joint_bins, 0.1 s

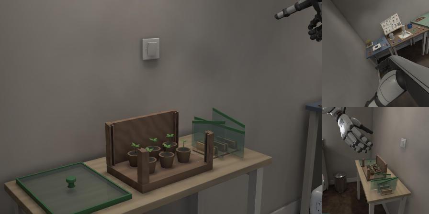R joints 20 -27 115 -54 59 119, 499 -273 529, 85 -19 -50, -37 -88 -29, 136, tips 21 -15 175, 30 148 177, 6 149 178, -18 150 173, -40 147 146. Torso joints 481. Base. Camera -230 1140 575, 70 -68 -24, -70 -72 0

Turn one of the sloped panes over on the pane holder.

128 128 128 128 128 128 255 128 128 128 128 128 128 128 128 128 128 128 128 128 128 128 128 136 149 128
